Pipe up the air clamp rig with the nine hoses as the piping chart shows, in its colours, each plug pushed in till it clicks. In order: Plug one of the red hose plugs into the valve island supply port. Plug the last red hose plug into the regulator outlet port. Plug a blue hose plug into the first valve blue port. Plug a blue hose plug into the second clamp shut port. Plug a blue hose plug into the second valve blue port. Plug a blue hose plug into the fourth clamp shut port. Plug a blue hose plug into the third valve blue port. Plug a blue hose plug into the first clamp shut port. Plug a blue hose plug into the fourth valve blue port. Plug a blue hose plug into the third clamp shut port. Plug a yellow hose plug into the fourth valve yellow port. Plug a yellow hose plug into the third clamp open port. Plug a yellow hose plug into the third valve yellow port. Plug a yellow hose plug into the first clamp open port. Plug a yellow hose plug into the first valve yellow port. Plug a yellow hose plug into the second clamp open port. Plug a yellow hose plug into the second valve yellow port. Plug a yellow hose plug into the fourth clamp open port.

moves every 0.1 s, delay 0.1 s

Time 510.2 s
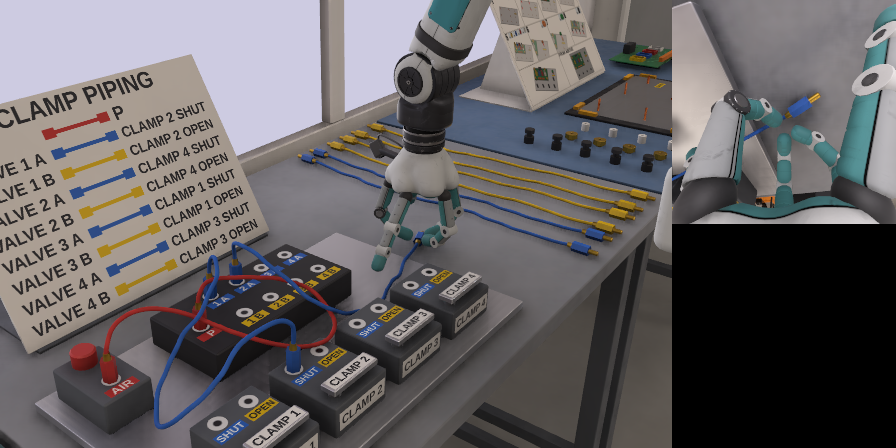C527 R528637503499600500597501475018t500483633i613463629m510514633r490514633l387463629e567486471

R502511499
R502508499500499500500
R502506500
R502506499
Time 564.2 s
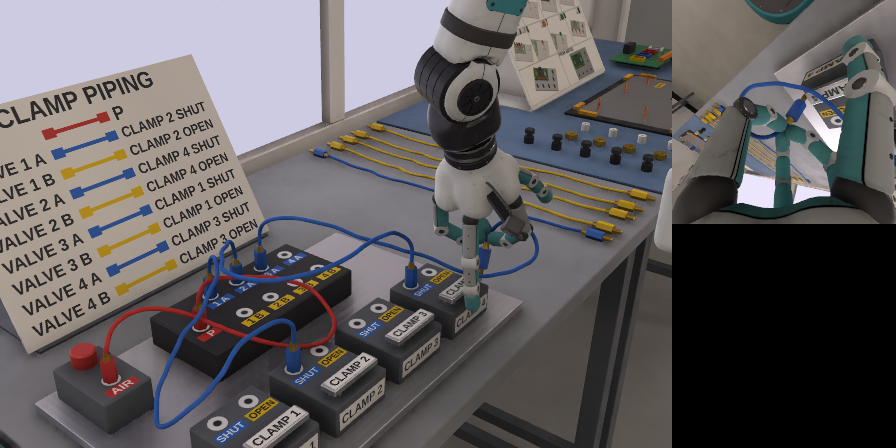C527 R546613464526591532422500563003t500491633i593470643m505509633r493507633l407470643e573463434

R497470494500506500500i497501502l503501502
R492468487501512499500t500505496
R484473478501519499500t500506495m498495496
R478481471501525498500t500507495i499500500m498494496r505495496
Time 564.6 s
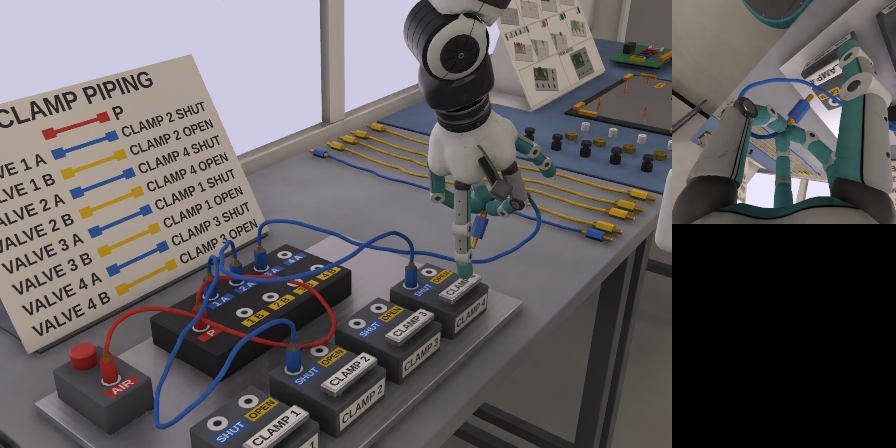C527 R542600458531591528434500575003t500491633i590471645m505509632r493507633l410471645e579459431

R475486467501529497500t500508494m497493495r506494495
R474488465501531497500t500509493m496493494r506494494
R474488464501532497500t500510492m496492494r507493493
R475488464500533497500t500511491m495491493r508492492
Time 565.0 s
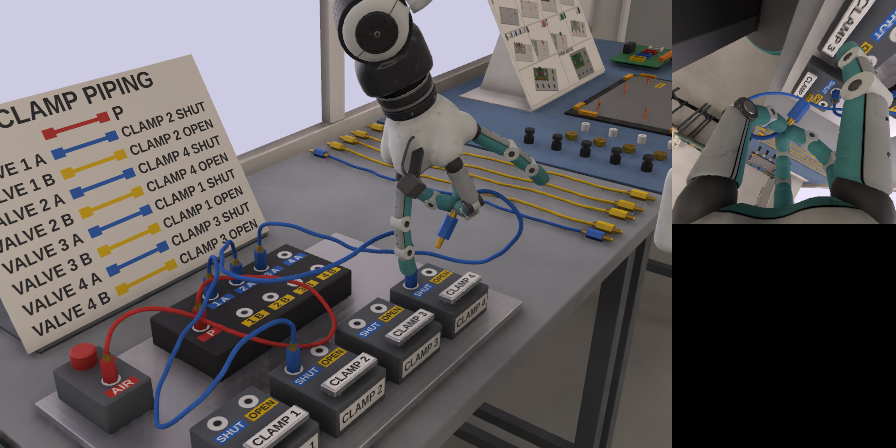C527 R531594442545589512475499597002t500492633i589471645m504508632r493507633l410471645e572463428

R475488464499533497500
R474489464499532497500
R474489464499532497500
R474489463499532497500
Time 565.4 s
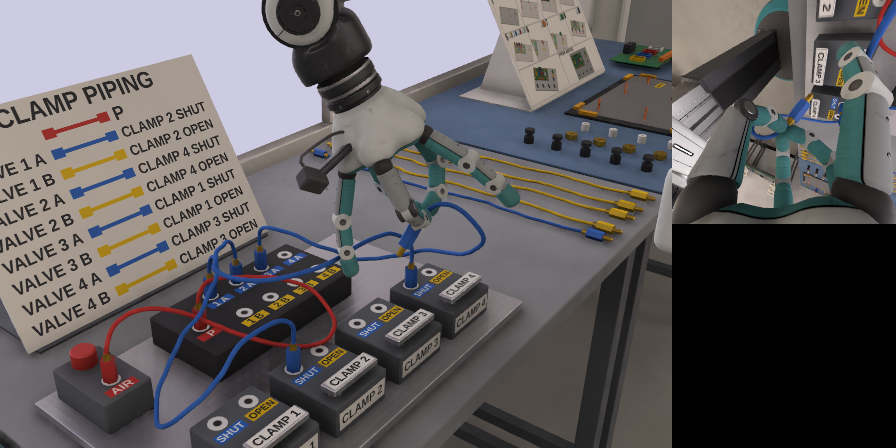C527 R519589425549586488523500597001t500492633i589471645m504508632r494506632l410471645e566468427

R474488463498532497500
R474488464498533498500
R474489464498533498500
R474489463497532498500
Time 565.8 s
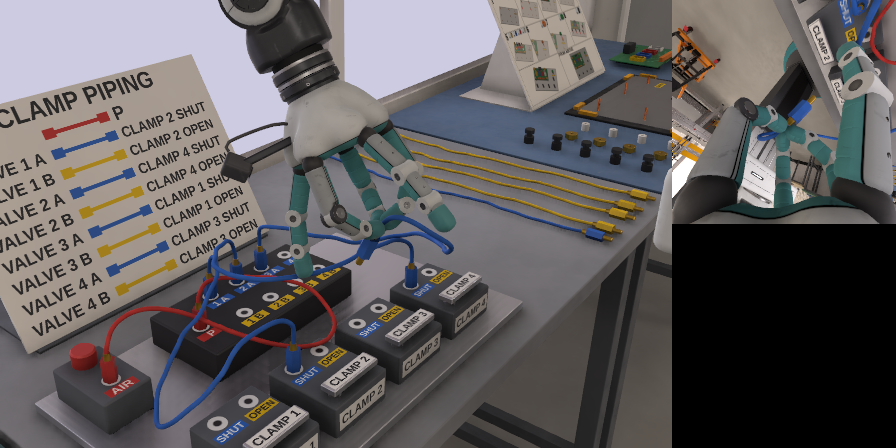C527 R507584408541584464566500575001t500492633i589471645m504508632r494506632l410471645e563470426

R474489463497532498500
R474488464497533499500
R474489464497533499500
R475492463497533500500
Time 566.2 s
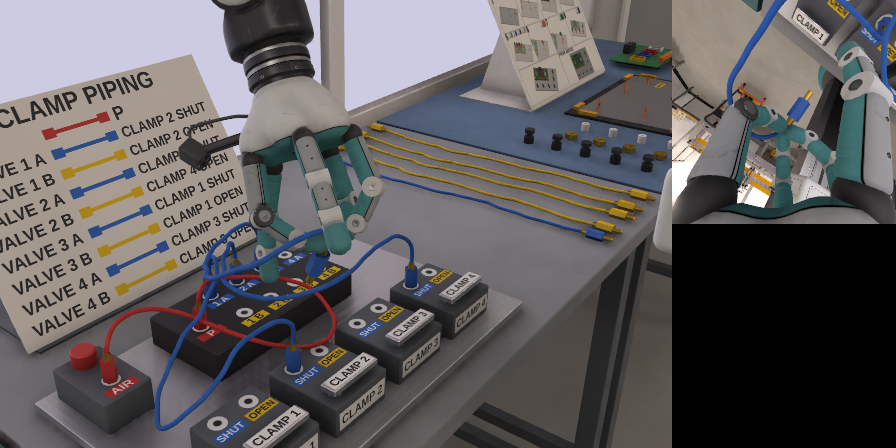C527 R495579390521581446593499535001t500492633i589471645m504508632r494506632l410471645e565468424

R476503464497531500500
R479516468497528500500
R486533478498520501500
R495545489499510501500
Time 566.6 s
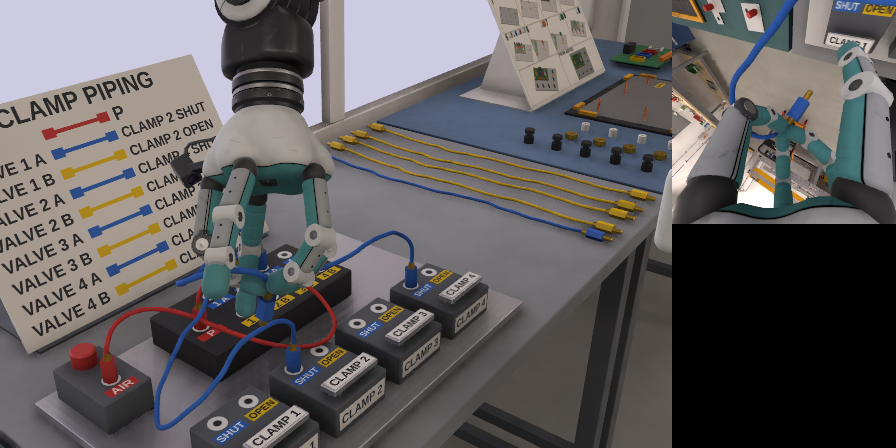C527 R485586376499579439600500497001t500492633i589471645m505507632r494506632l410471645e564470419

R500550497499504501500
R501549501
R494538508
R485525515
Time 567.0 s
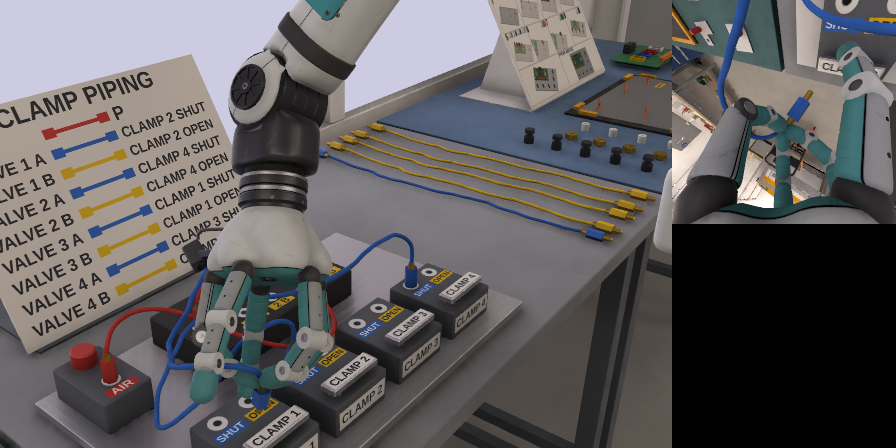C527 R483606376496578438600500494001t500492633i589471645m505507632r494506632l410471645e553480419

R479512520
R477504520t500508493m496494495r506495495
R481503517t500505496i499500500m498496497r504497497
R486506513
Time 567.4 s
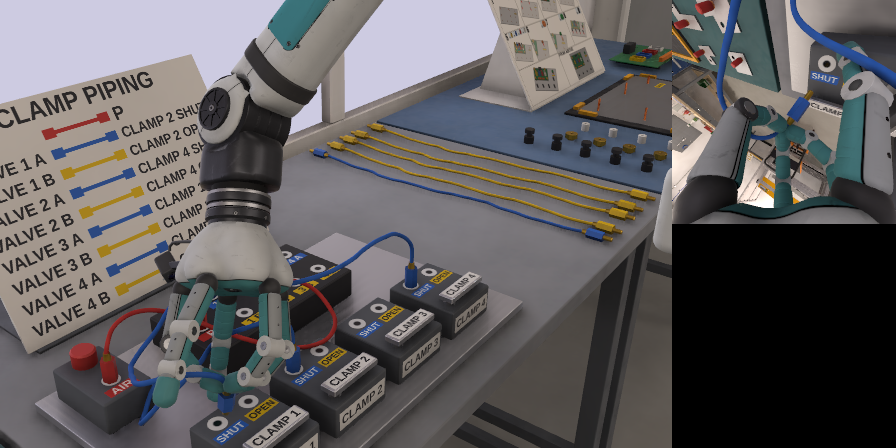C527 R473610384496578438600500494001t500492633i589471645m505508632r494506633l410471645e548488423

R492507508t500507495r505496496
R497506503t500508494i501500500m497494496r506495495
Rt500509493m496493495r506494494
Rt500510492m495492494r507493493
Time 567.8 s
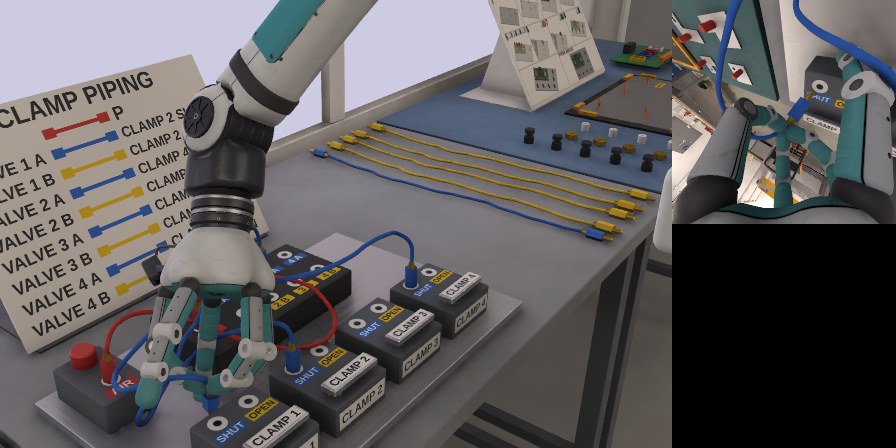C527 R470613386496579438600500494002t500492633i589471645m505508632r493506633l410471645e546491424

Rt500511491m495492493r508492492
Rt500511490m494491492
R501500501
R502502504
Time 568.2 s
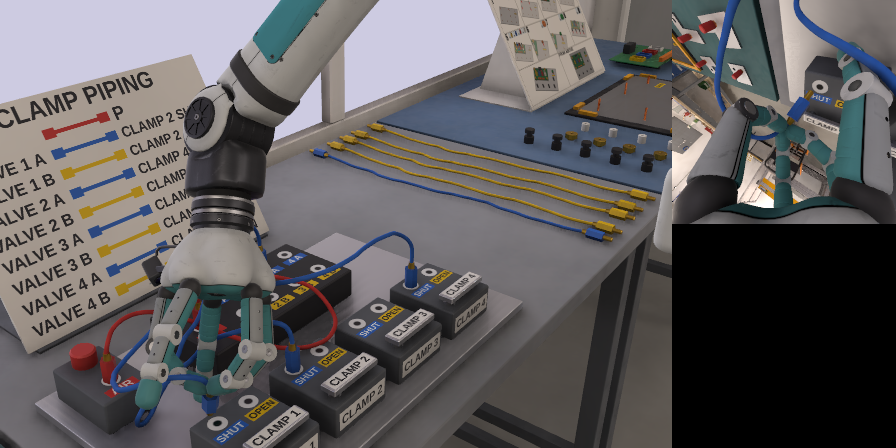C527 R470613386496579438600500494001t500492633i589472645m505508632r494506633l410471645e546491424

R503505507
R503505503
R504505498501500500500
R504504496
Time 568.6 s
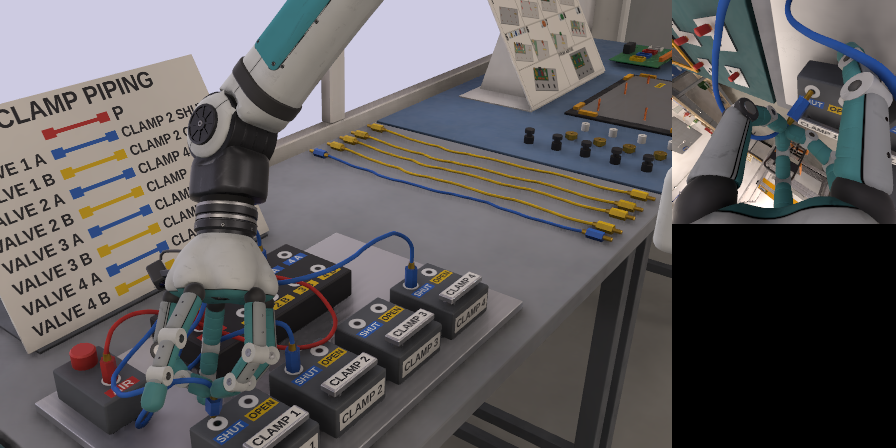C527 R471616388496579439600500493001t500492633i589472645m505508632r494506633l410471645e545492425

R504503496500500500500
R503503498t500510492m495492494r507493493
R502502500t500507495i499500500m497495496r505496496
R501502502t500506496m498496497
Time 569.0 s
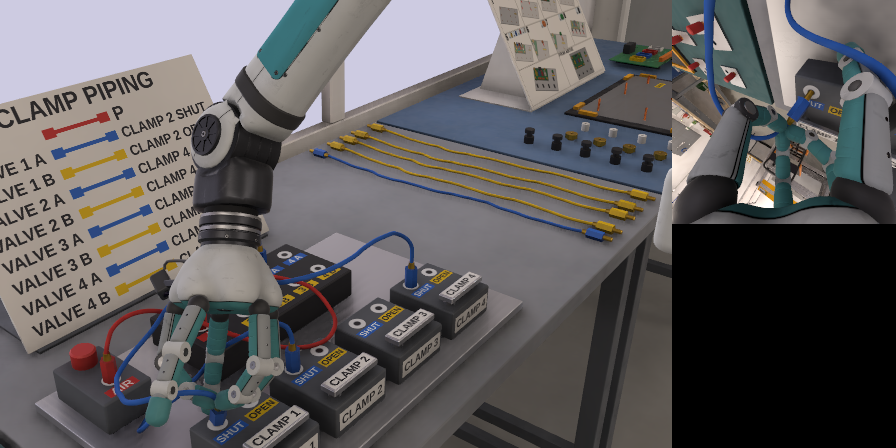C527 R472617386496579439600500493001t500492633i589472645m505508633r494506633l410471645e545493424

R500503504t500507494m497495496
R499502506t500506495i501499499
R499501507t500504497i506498497m499496498r504497497l496499497
R499501508i510496495l492497495
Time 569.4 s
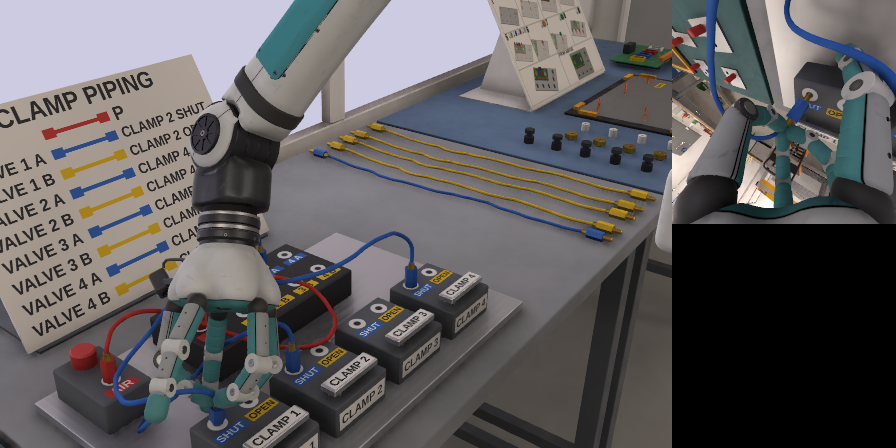C527 R471617388496579439600500493002t500492633i589471645m505508633r493506633l410471645e544494425

R499501509i511496494l490497494
R499502509i509496495l491497494
R499502508i507497496l493498496
Ri505498497l495498497
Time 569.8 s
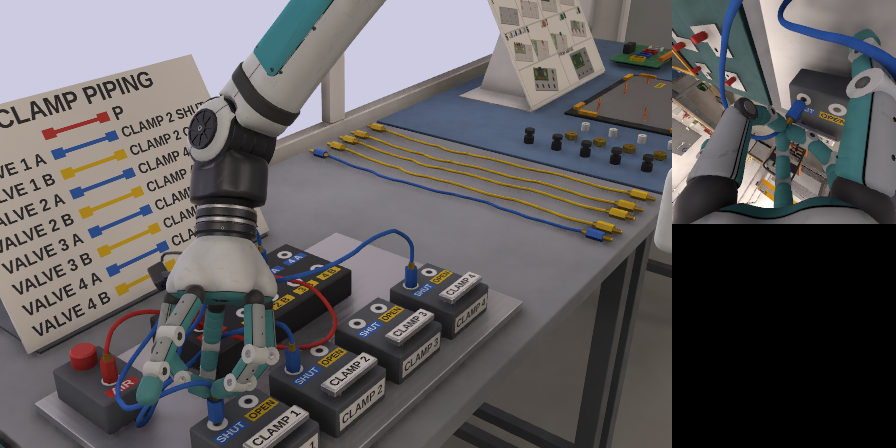C527 R470617391496579439600500493003t500491634i601467639m505509633r493507633l399467638e544494427

R501501501t500506496m498495497
Rt500506495m498495496r505496496l501500500
Rt500507495m498494496l502501501
Ri499500500m497494495r505495495l503501502
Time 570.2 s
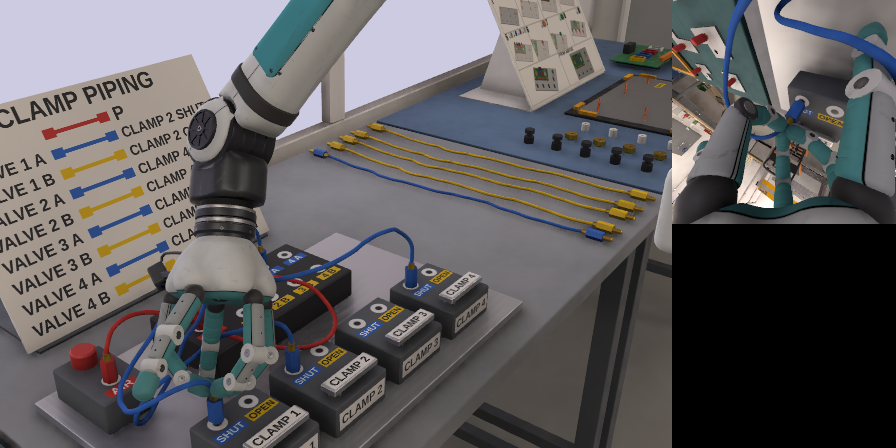C527 R470618391496579439600500493003t500492633i603467637m505509633r493507633l398467638e544495427

Rt500508494m497493495r506495495l502501502
R502501501i498500501l503501502
R502503501t500509493i496501503r506494494l503501502
R501505501i495501503m496492494l504501502
R501507501t500510492i495501503r507493493l503501502
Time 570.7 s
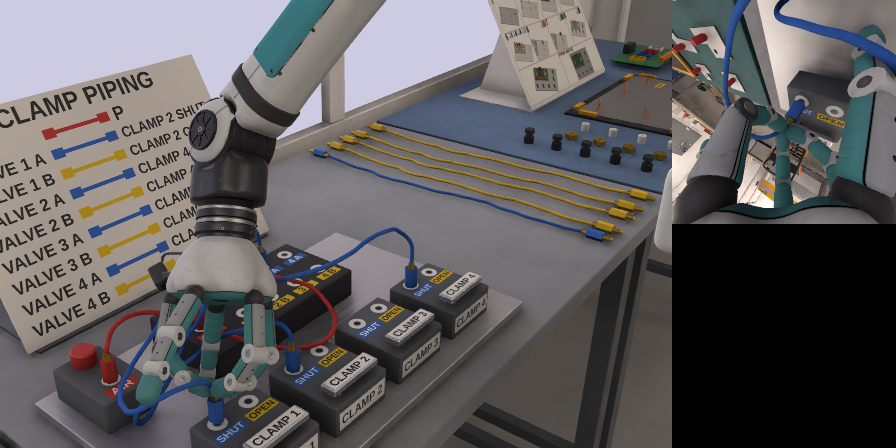C527 R470618392496579439600500493003t500492633i600468639m505509633r493507633l401468640e544495427

R501509501m496491493l504501502
R502510500t500510492i496501502r507493493
R502509500t500511492i496501502m495491493r508492493l504501502
R502508501t500511492i496501502m495490493r508492493l503501502
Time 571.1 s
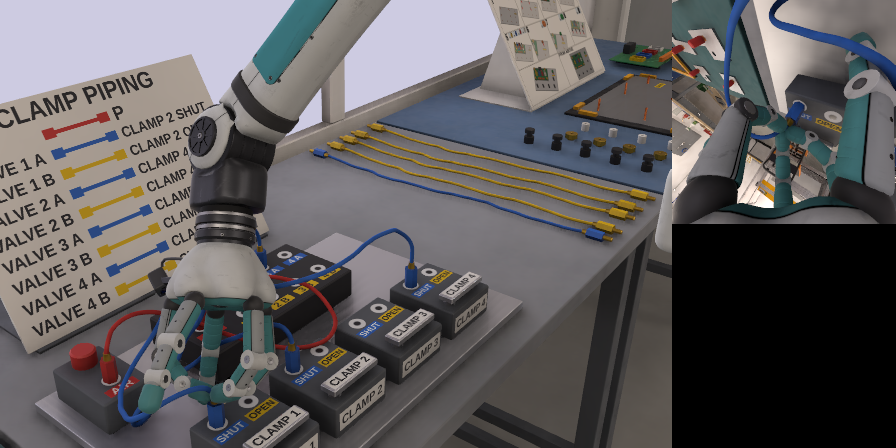C527 R470620391495579439600500493002t500492632i595469642m504509632r493506632l406469642e543496427

Rt500511491i496501502r508492492l504501502
R503507501l503501502
Ri497500501l503501501
Ri498500501m495490493l502501501
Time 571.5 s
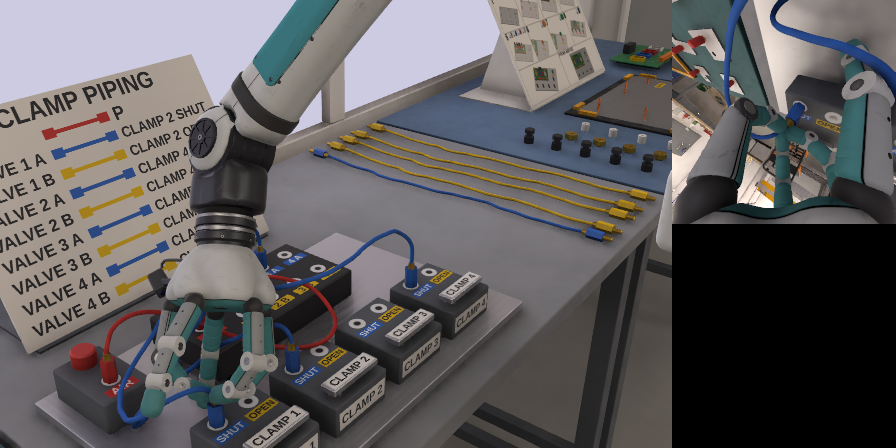C527 R470620391495579439600501493002t500492632i590471645m504509632r493506632l410471645e543496427

R502502501
R502498501t500511492
R501498501t500506494i506498497m498493495r505496495l494498497
Rt500497498i515495491m502500498r500503498l484495491
Rt500491500i518494489m506504500r497507500l483494489
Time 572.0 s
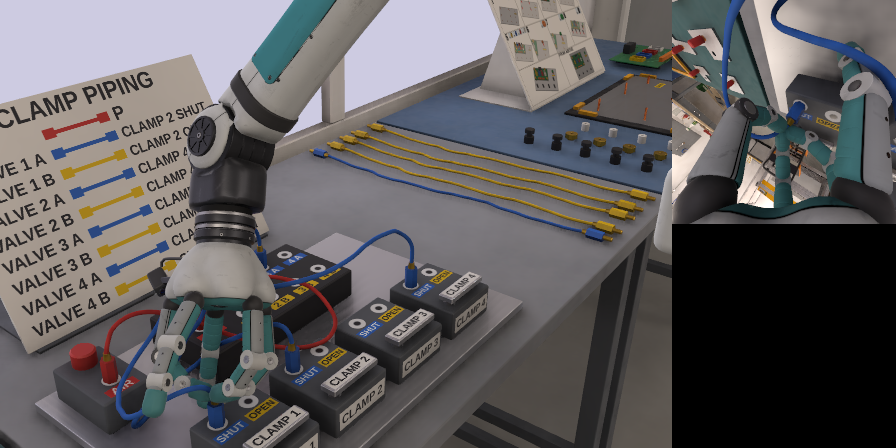C527 R470619391496579439600500493002t500492632i592471644m504509632r493506632l408470644e543496427

R501499501t500491501i517494488m506505501r497508501l484495488
Rt500492501i515495487m506504501l490497492
Rt500497501i511496489m502502501l493498494
Ri508497491r499501500
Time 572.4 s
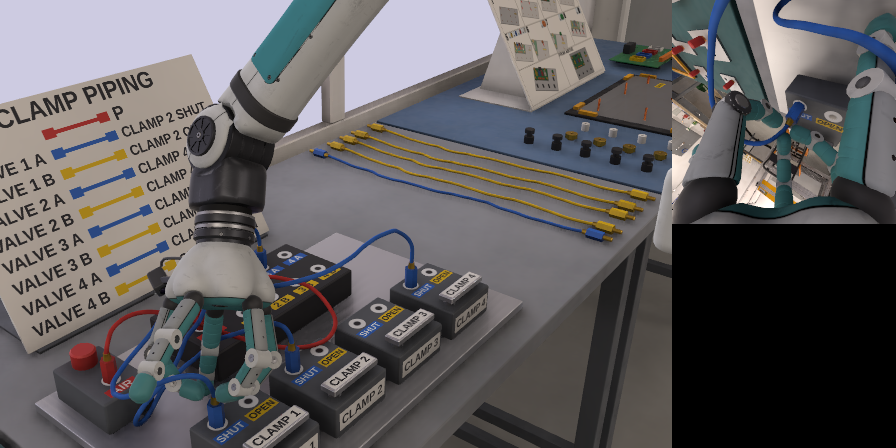C527 R470619392496579439600500493018t500482633i612464630m510514633r490514633l389464631e543496427

Rt500501500i507497492
Ri505497494l497499497
Rl497499498
Ri504498495
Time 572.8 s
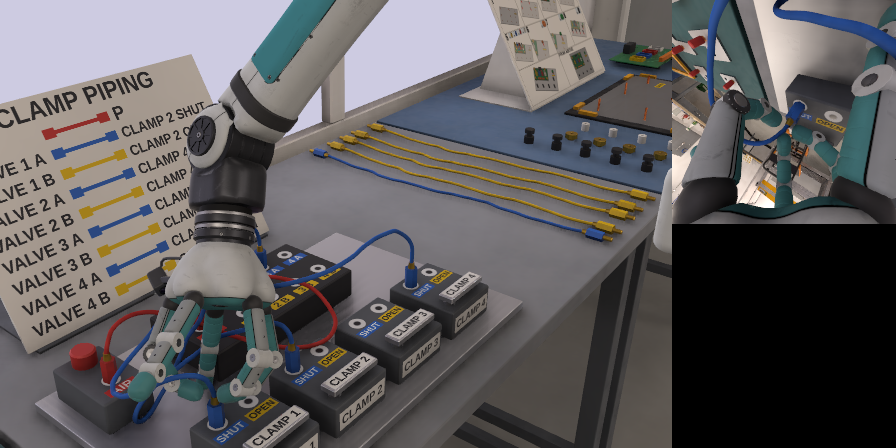C527 R470619392496579439600500493019t500483633i616462626m510514633r490514633l389464631e543496427

Ri503499496
R502497500i502499497
R502489503
R503480507i502499497
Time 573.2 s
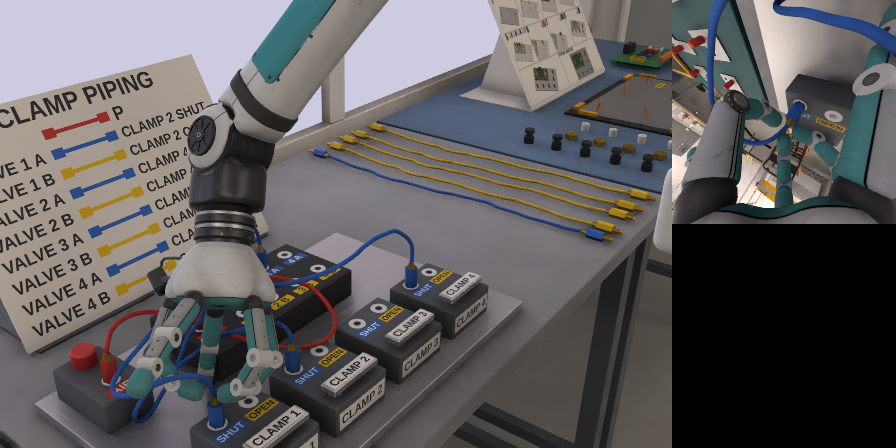C527 R470618392496579439600500493019t500483633i615462627m510514633r490514633l388464629e544494427

R505473512
R507470516t500498500i503499496m501501500r499501500
R507466520t500495500i503499496m503504500r497504500
R507462521t500492500i503499495m505507500r495507500
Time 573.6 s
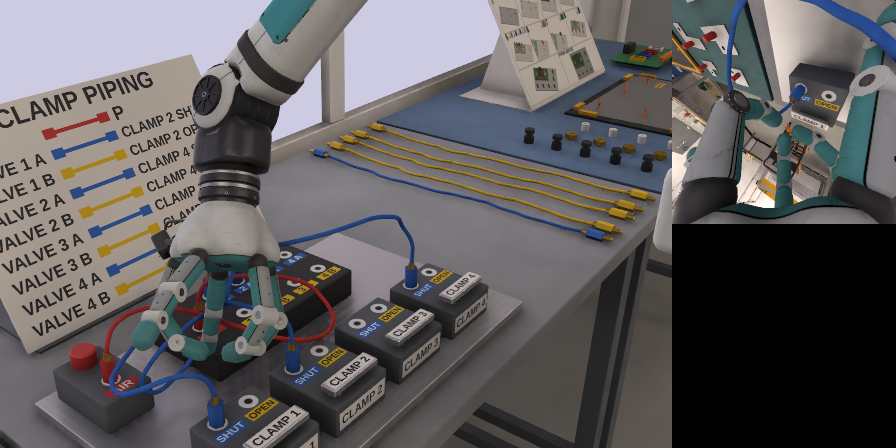C527 R472607398495579439600500493020t500482633i613463628m511514633r489515633l388464629e550486430

R506455517500499499500t500491500i503499494m505508500r495507500
R504448512501497499500i505498493
R502444507504493500500i506498491r498503500
R503444505506489500500i507498490
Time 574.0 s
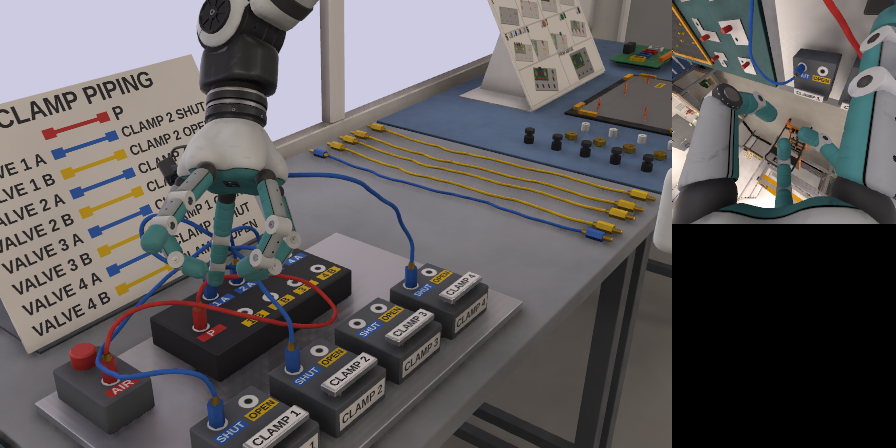C527 R473586404498580440600500496038t500473633i613463629m516522633r484522633l388464629e558475431

R508448508508482500500i507498490
R515455513509475501500i507498490
R524472522508471502500i505499494
R533489530507469502500i499500501
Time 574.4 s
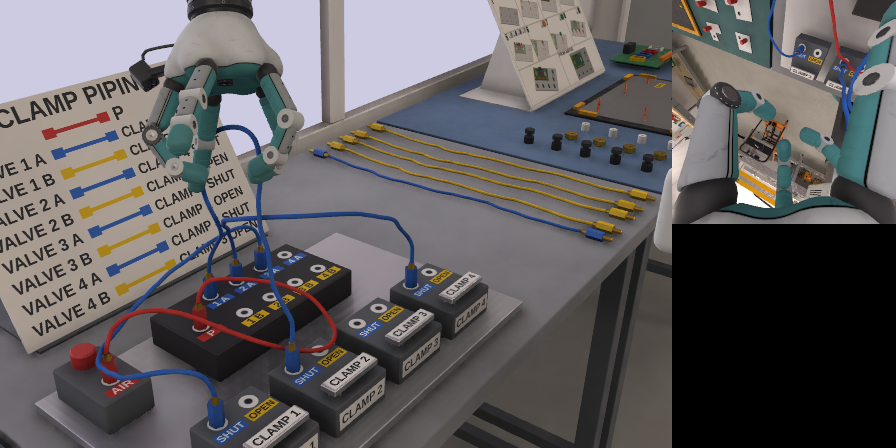C527 R478566409512587451597501526040t500472633i617462624m516523633r484523633l388464629e564469430

R538500534507468503500i498501503
R541504535507468503500i498501503
R542506537505468502500i498501502
R542507538502468501500t500502500m499498500r501498500
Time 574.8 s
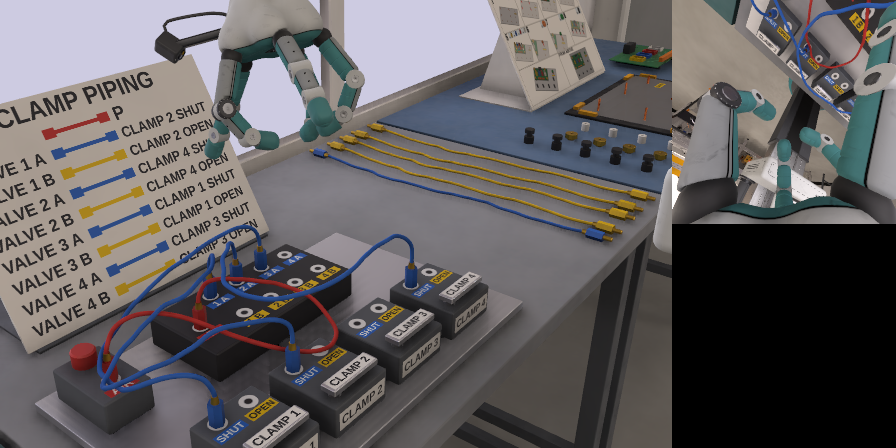C527 R495566425527592470574500567040t500472633i615463627m516523633r484523633l388464629e570465431

R542508537502468502500t500506500m497495500r503496500
R542508537502468504500t500509500m495493500r505493500
R542507537502467504500t500505500m497495500r503496500
R542507537502467504500t500504500m496495499r503496500
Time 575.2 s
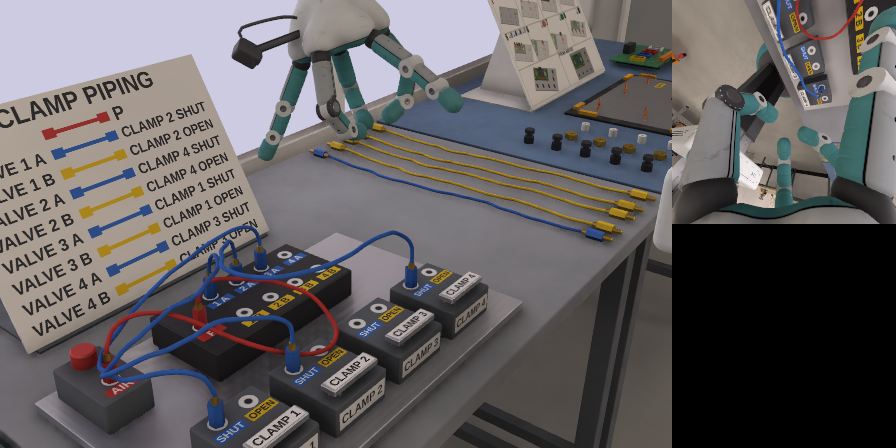C527 R513570443533594487534501594028t500479633i611464631m513518633r487518633l388464629e580459432

R542508537501467505500t500500499i502499498m499499499r500499499
R542508537501468505500t500503498i501500499m498497498r502497498l502500502
R542509537500468505500t500501500i502499498m499499500r501499500l499500500
R542511537499467505500t500501500m499499500r501499500
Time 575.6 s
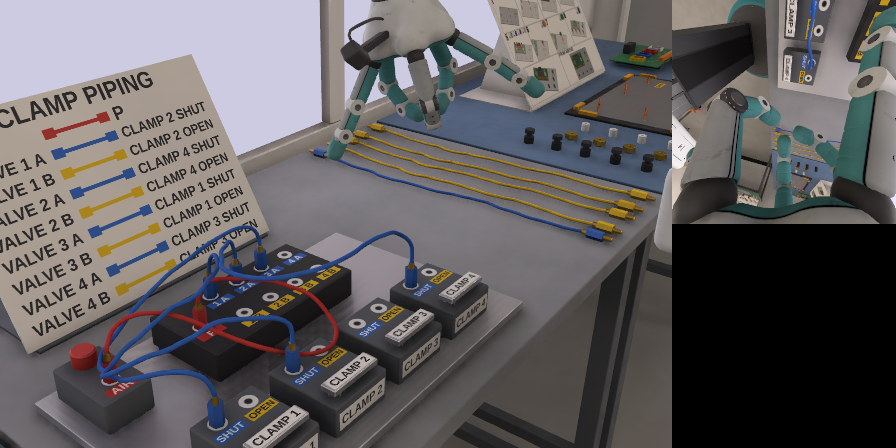C527 R530573460528596503486501599022t500481631i611464631m511515632r489515632l388463630e593453433

R542513536499467504500t500504498i499500500m497496498r503497498l503501502
R541516535499468504500t500501500i501500499m500499500r500499500l500499500
R540519535498468504500t500501499m499499499r501499499l499499499
R539520534497468504500t500504498i500500499m498497498r502497498l499500499
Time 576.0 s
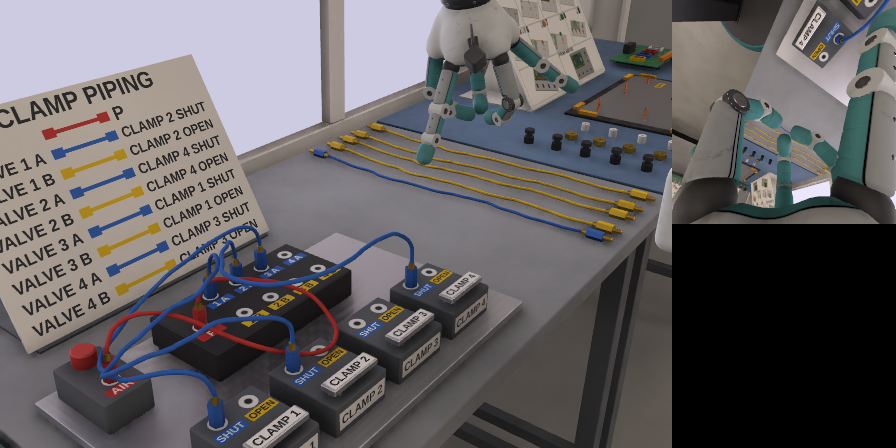C527 R547580476517598511440501580017t500483631i610465632m509512631r490514631l391464632e604450434

R538520533497469504500t500499501i503499497m500500501r500501501l497500497
R536520532497470503500t500502499i501499499m499498499r501498499l500501500
R534519530497472502500t500498502i504499496m502503502r499501502l498499498
R533518528497474502500t500499502i504499496
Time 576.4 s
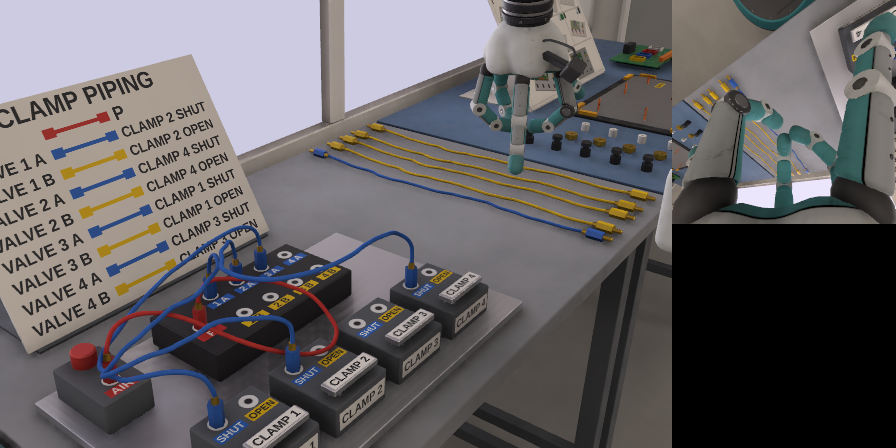C527 R562589491506599511410501545014t500484631i609465633m508511631r491513631l389464630e607450439

R532518527497474501500
R532518528497474501500
R533518529497474500500
R533520529496473500500
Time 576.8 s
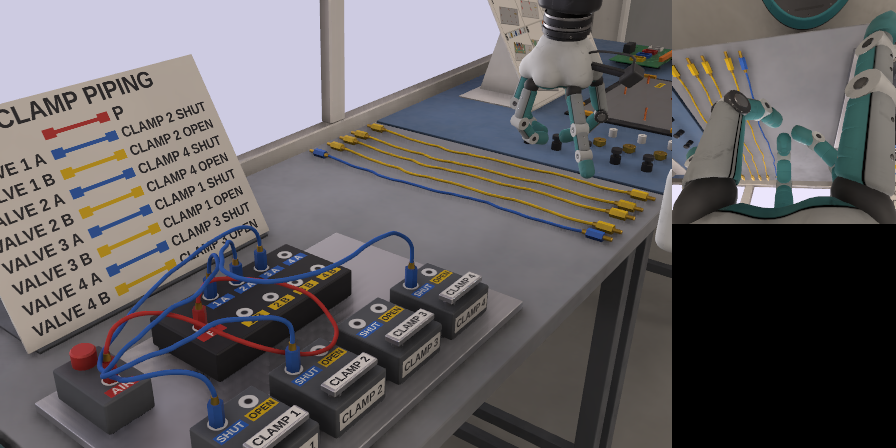C527 R576597503500600507400500506018t500483633i609465633m510514632r490513632l387463629e607453449

R532522528496471500500
R530527525497470499500
R525533520498469498500
R516541513499469499500
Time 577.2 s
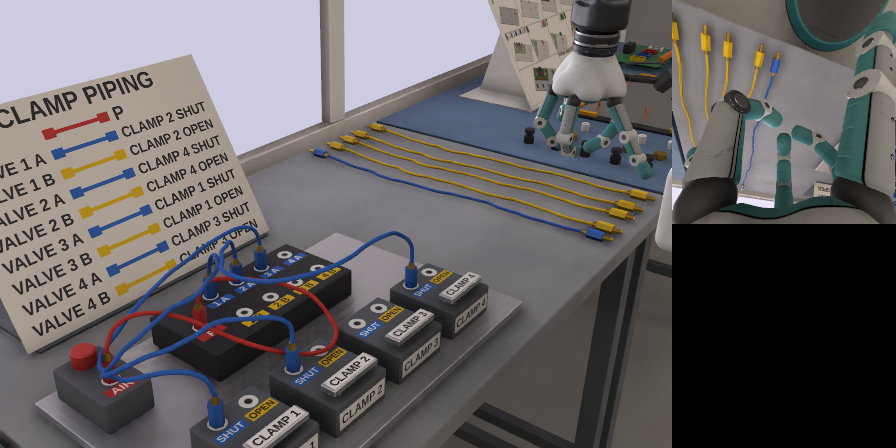C527 R589608515499600500407499462018t500483633i609465633m510514632r490513632l387463629e607460466

R508546506500469500500
R504541502501475500500
R502530499501482499500
R501518498501489500500
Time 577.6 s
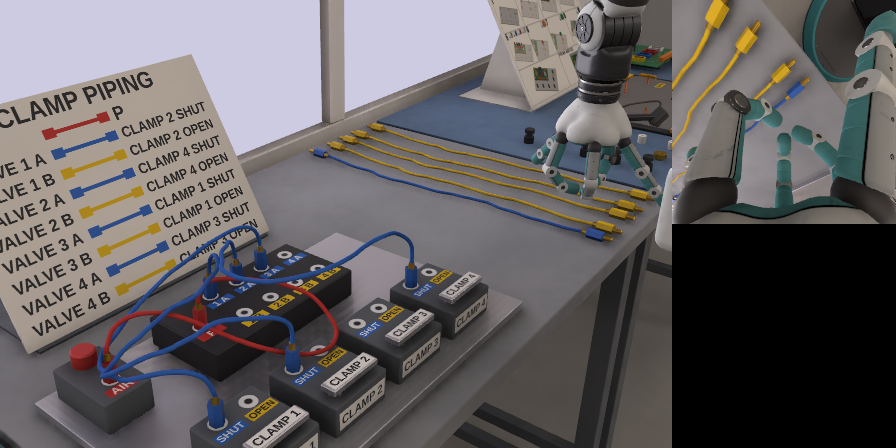C527 R592626518500600499431499428018t500483633i609465633m510514632r490513632l388463629e604471481

R500510498501494500500
R500505499500497500500
R500502499500499500500
hold
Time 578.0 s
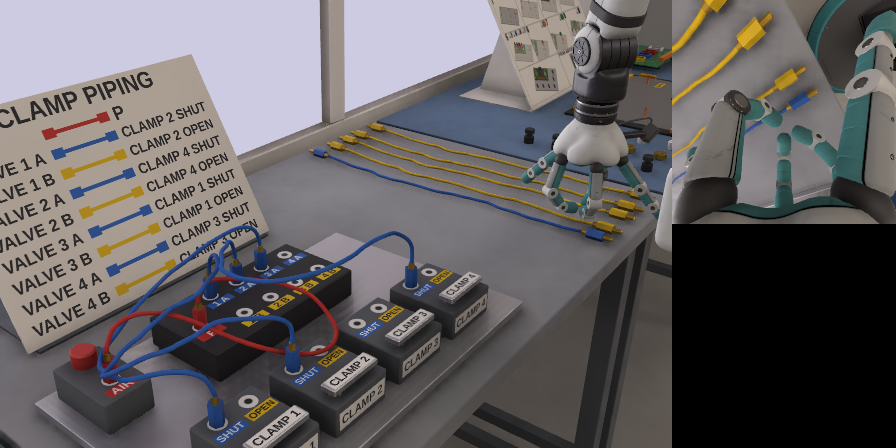C527 R592631518500600499438500422018t500483633i609465633m510514632r490513632l387463629e603473483

R501499499
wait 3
R500499499
hold
hold
R500505498
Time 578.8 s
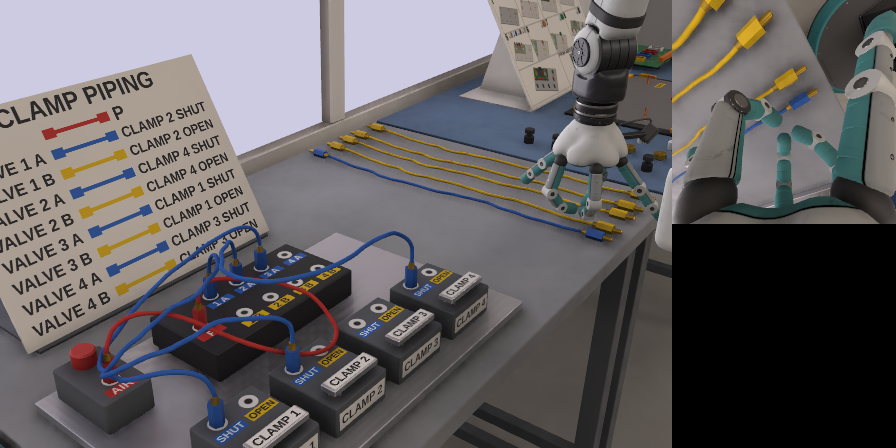C527 R592631518500600500438500422018t500483633i609465633m510514632r490513632l387463629e603473483

R500512497
R500514497
R499513498
R499512498
